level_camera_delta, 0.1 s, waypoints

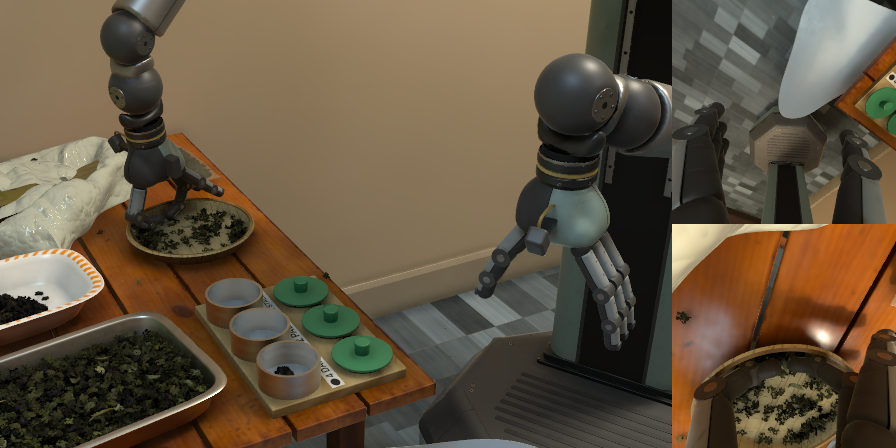R -266 720 1394, 9 99 11, 61 -14 78, 6, tips 0 -12 127, 23 98 133, 0 12 130, -23 101 131. L 227 562 900, 0 100 0, -85 0 53, 126, tips 0 76 145, 23 -74 147, 0 -74 147, -23 -74 147. Base. Camera 724, 0 46 89, 100 0 0

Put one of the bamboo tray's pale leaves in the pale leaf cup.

R500502501500500500497t500502503i500503497m500496500r500502499 L499500500500500500500 B500500500
